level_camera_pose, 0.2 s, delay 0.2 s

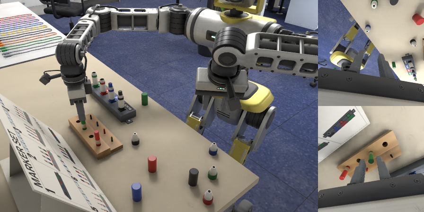R -249 511 687, 0 100 0, -31 0 95, 28. L 148 391 565, 4 92 38, -99 0 11, 35. Base. Camera 601, 0 57 82, 100 -1 0
R438628422500600500469500595028 L537598391504592538401500511035 B500500500

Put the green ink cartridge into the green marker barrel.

R438630422500600500469500595028
